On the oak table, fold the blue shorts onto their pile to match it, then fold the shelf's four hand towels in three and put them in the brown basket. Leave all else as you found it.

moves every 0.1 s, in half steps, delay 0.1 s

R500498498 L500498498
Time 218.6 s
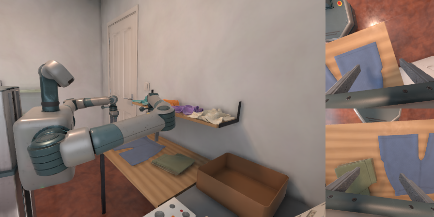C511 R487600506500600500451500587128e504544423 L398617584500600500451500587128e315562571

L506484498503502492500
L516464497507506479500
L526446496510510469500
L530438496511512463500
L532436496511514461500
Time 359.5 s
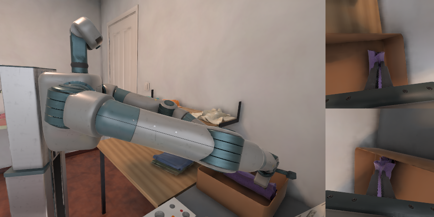C511 R633623424545573551443567453009e537541343 L606623456547574548557433547008e508544469

R470522480487500515500 L468522480485500515500e500504496
R470522480485500515500 L468522480485500517504
R470522478485500515500 L470522480485500517500
R470522480485500515500 L468524480487500517500
R470524478487500515500 L468524480487500515500
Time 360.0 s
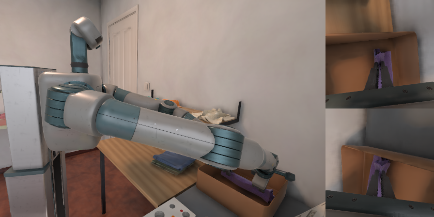C511 R627628419536582544436556448009e538540344 L601629451538583541564445553008e508544470

R470524480487500517500 L470522480487500515500
R470522480487500517500 L473520482487500515500
R479514486489500513500 L479514487491500513500
R485506493 L485506493494500506500
R492500497
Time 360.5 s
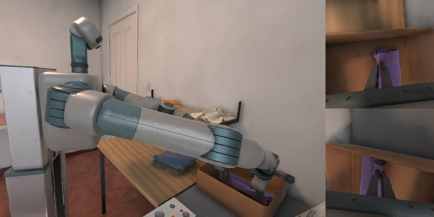C511 R622633415527589537430544443009e538541347 L596634447529590533570456557008e507547469

hold
hold
R496498498498500500510 L494498502498500502510
R496498498496500502519 L494498502496500502520
R496496500496500504500 L494496502496500504500
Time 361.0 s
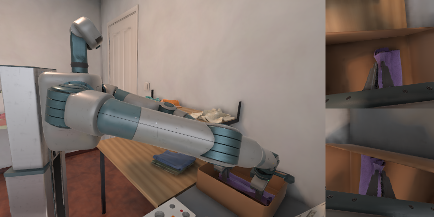C511 R622634415526590535430542443019e538540347 L595634447528590532570458557018e507547470

R496494502496500504514 L496494500496500504514
R496492502496500504500 L496494500496500504500
R494492500496500504514 L494494500496500504515
R496492500496500504500 L494492500496500504500
R496492500496500504514 L494490500496500504514
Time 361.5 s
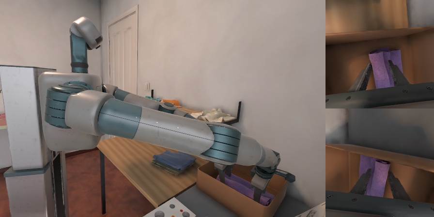C511 R622633415523592533429539441056e538540350 L595634447525592530572462558057e507547469

R496490500496500504500 L496490500496500504500
R496488500496500504500 L496490502496500504500
R496482500 L496484502
R498476502498500500504 L496476504498500500504
R500466504e505480514 L498466506
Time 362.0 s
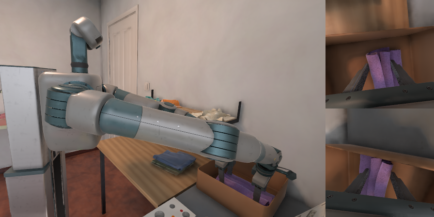C511 R622632414520593531428535441070e539540352 L595632447522594528573465559071e507546468

R500458506e505478512 L500458506
R502450506 L500450506
R502448506 L500448506
R500460504 L500462506
R498476502500500500503 L498476504500500500503
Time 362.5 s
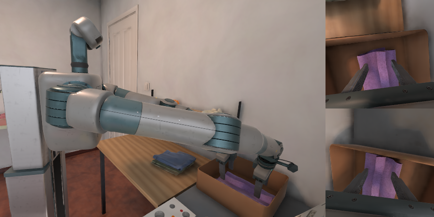C511 R623624415520593530428535440074e540534352 L595624447522594527573465559075e509541472

hold
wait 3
L496498502
R496498502
hold
hold
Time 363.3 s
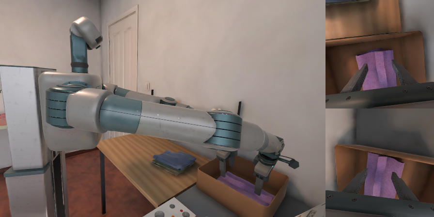C511 R623621415520593530428535441077e540532352 L596622448522594527573465559078e509539473

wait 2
R496496500
L496492500506500494496
L498480496515500483500
L497468492522500474496e502478504
L493458488524500470500
L487450487522500472500
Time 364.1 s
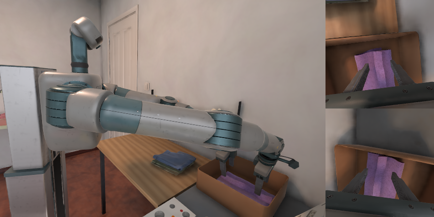C511 R623621416520593530428535440077e540533352 L596620447529590533570456557070e509538474

L479442482516500477500
L470436476511502481495
L462430471507502485500
L451430467503502490497
L441432466502502494500e501450512
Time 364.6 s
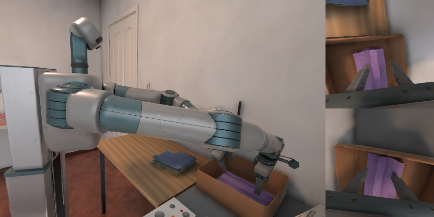C511 R623621415520593530428535441077e540533352 L592608442544579543561439550065e510529477

L429436467498502498496e501452514
L417440466496502502500e499450516
L409444467494502504497
L403446467492502507500
L406444471492502507496
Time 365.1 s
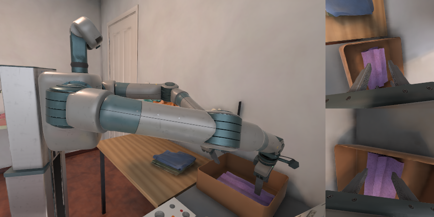C511 R623621416520593530428535441077e540533352 L577595435547578541560438550055e510518481

L414440476492500507500
L423434484490502507500
L431428489489502509500
L436420497485504509495
L438416501483504509500e486450549
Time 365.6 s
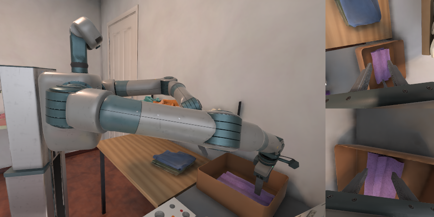C511 R623621415520593531428535441077e540533352 L560582430545582535564443552051e509509488

L440408506483504509497
L442404508483504509500
L447400510483504509500
L451398514482504507500
L459398517482504507496
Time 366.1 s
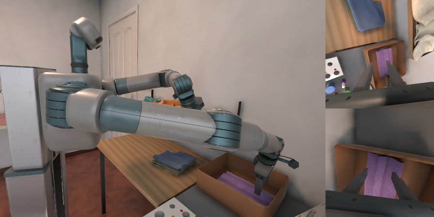C511 R623621416520593530428535441077e540533352 L548563431541588523568454556043e505498499

L467400520484504507500
L476400522484504507500
L484400523486502507500
L492400527486502507500
L500400530486502507500
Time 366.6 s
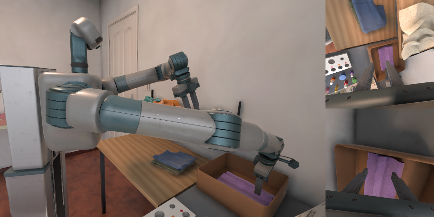C511 R623621416520593530428535441077e540533352 L542542435537592511572464559039e500489510

L508400533486502505500e473466536
L515400537486502505500e474466530
L514416531488502503500
L509448519
hold
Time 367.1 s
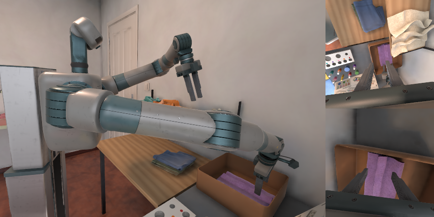C511 R623621416520593530428535441077e540533352 L544522441533594501574473561039e494482517

L500494502500500500500
hold
hold
hold
hold
hold
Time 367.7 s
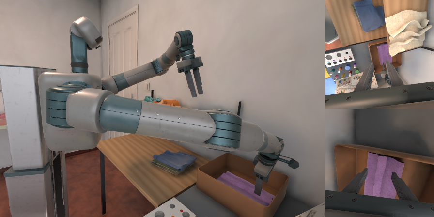C511 R623621416520593530428535440077e540533352 L545519442533595500575474561039e494481517

L498500500
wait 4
R496496494 B500500501
R495496486500502500500 B500500504
R494496476500504500500 B501500507
R494498468 B501500509
R495498458498506500500 B502500511
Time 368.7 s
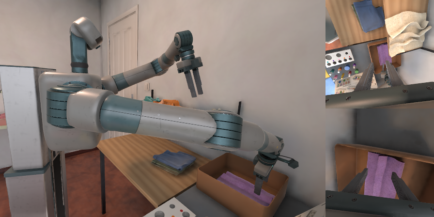C511 R623621416520593531428535440077e540532351 L545519444533595501574474562039e493481518

R494498448500506500500e495494464 B502500514
R493496438500508500500 B502500516
R491498430500510500500 B502500518
R490496423500510500500 B502500520
R490496419500510500500 B502500521
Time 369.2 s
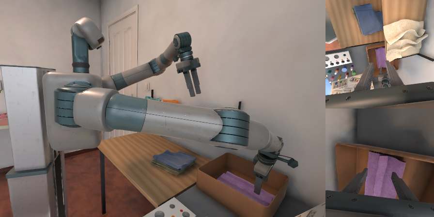C511 R623621417520593530428535440077e544530349 L544519452533595502571474566039e488481523

R490496413500510500500 B503500522
R489498411500512500500e487490433 B503500523
R489498409498512500500e485488433 B503500523
R489498407498512500500e485486435 B502500523
R489496409500512500500 B502500523
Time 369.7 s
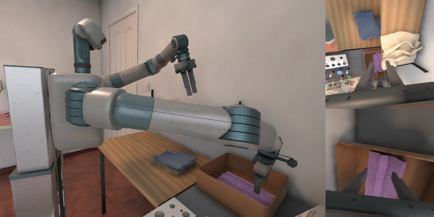C511 R623622418520593530428535440077e548527346 L542519464532595505565474572039e480481531

R489496409500512502500 B503500522
R490498413500510502500 B503500521
R492498418500510502500 B502500520
R490498424500510500500 B502500519
R489496431500510500500e487494453 B502500517
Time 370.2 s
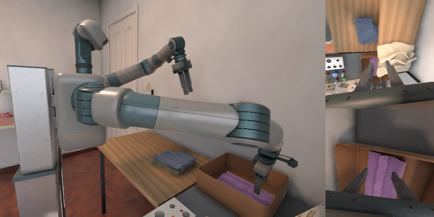C511 R623622417519593530428535440077e552525343 L539519476532595508559474577039e471481537

R491496436500508500500e487492459 B502500515
R494496446500506500500 B502500513
R495496454500506500500 B501500511
R493500464 B501500508
R494498474 B501500505
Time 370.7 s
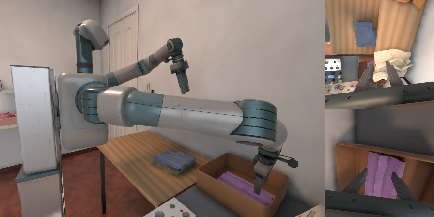C511 R623621417520593531428535440077e554524341 L536519484531595509554474580039e466481541

R495496486
hold
hold
hold
R486498529492500505494
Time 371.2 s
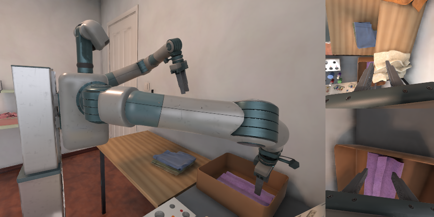C511 R623621415520593531428535440077e553524340 L536519485531595510554474580039e465481542

R476500556485502509500
R469502574479502514493
R469504572477502516493
R473506564477502516500e523500617
R476508554477502516494
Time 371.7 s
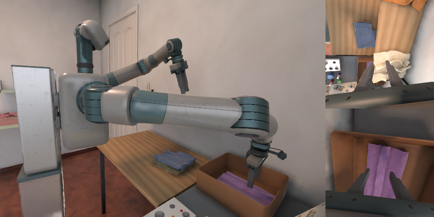C511 R618622427512597520425522438064e557523353 L536519485531595510554474580039e465481542

R481514542477500514500
R482524533479500512500
R486546525481500511500
R489560517483500509500
R493548511
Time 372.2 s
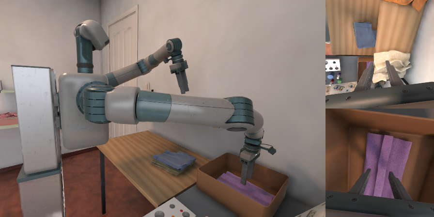C511 R615628435502600504423504436058e559525373 L536519485531594510554474580039e465481542

R494526504
hold
hold
hold
hold
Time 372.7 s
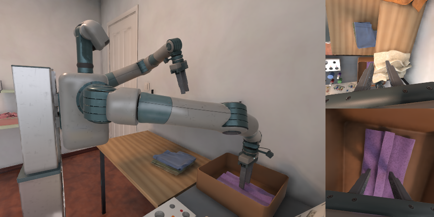C511 R615633435500600501423500436058e559531380 L536519485531594510554474580039e465481542

hold
hold
R498498502498500500500
hold
R498498502
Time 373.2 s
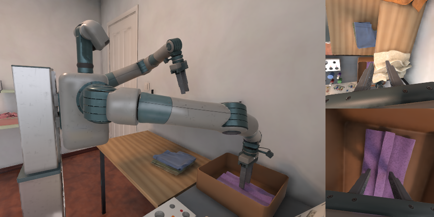C511 R615634436500600500423500436058e559531380 L536519485531595510554474580039e465481542

hold
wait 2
R498500500
R498504500
R496508500
R496510500
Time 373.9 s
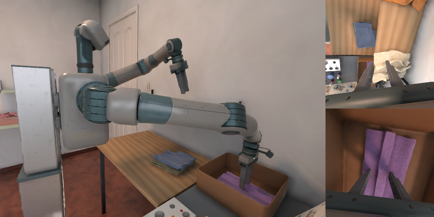C511 R615634436500600500423500436058e559531381 L536519485531595510554474580039e465481542

R496510500
R498508500
R498508500
R498506500
R496506500
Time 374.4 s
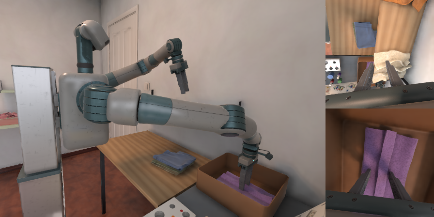C511 R615637436500600500423500436058e559533382 L536519485531595510554474580039e465481542

hold
R496502500
R498504500
R498504500
R498504500
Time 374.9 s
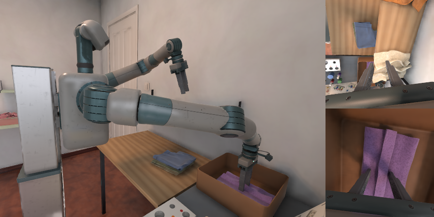C511 R615638436500600500423500436058e559534382 L536519485531595510554474580039e465481542

R496496500
hold
hold
hold
hold
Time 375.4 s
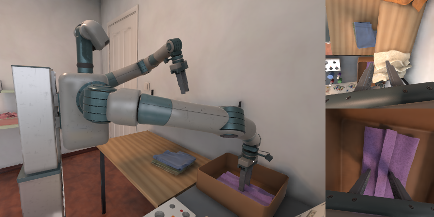C511 R615638436500600500423500436058e559534382 L536519485531595510554474580039e465481542

hold
R498494500
R498490500
hold
R496492500500500500497
R494494498
R492496497500500500497
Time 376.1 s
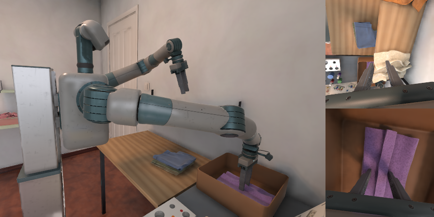C511 R615637436500600500423500436055e559534382 L536519485531595510554474580039e465481542

R490496495
R489496493500500500497
R489496493
R489498493500500500497
R490498495
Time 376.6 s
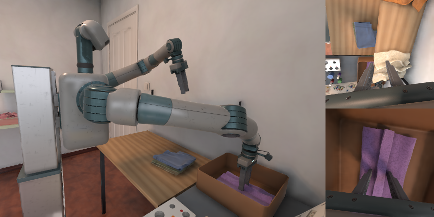C511 R614637435500600500423500436046e559533380 L536519485531595510554474580039e465481542

R489498493500500500497
R489496493
R489496493500500500497
R487496493
R488498495500500500497
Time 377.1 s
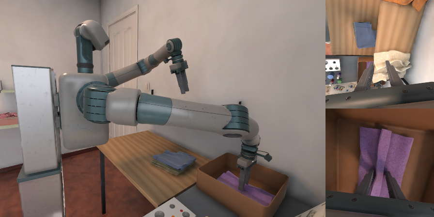C511 R612637433500600500423500436041e559532377 L536519485531595510554474580039e465481542

R490498495
R490498495500500500497
hold
R494496496500500500497
hold
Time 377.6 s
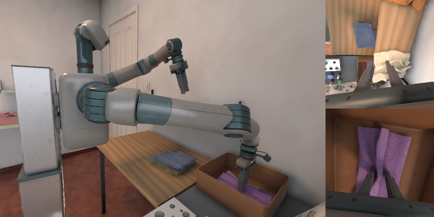C511 R611637432500600500423500436032e559531375 L536519485531595510554474580039e465481542

R496496498500500500497
hold
R498498500500500500497
hold
R498498500500500500497
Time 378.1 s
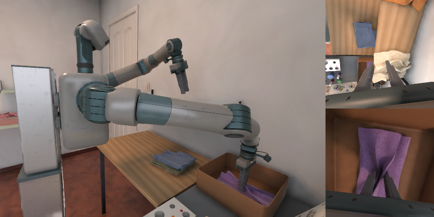C511 R611637432500600501423500436026e559531375 L536519485531595510554474580039e465481542

hold
R496498500500500498497
hold
R496496500500500500497
hold
